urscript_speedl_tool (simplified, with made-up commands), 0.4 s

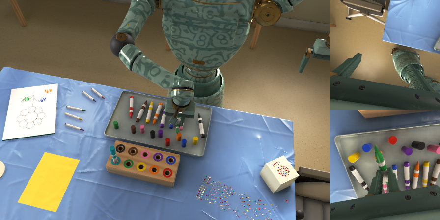R 60 968 660, -2 100 3, -99 -3 12, 14. L 548 743 726, 0 100 0, -97 0 23, 110. Base. Camera 1046, 0 80 60, 100 -1 0

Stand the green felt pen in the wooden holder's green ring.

right: speedl(in_tool([0.127, 0.119, -0.058, -0.03, 0.72, 0.10]), a=5)
right: rq_move(255)
left: speedl(in_tool([0.000, 0.000, 0.000, 0.00, 0.00, 0.00]), a=5)
left: rq_move(0)
set_base([0.000, 0.000, 0.000])
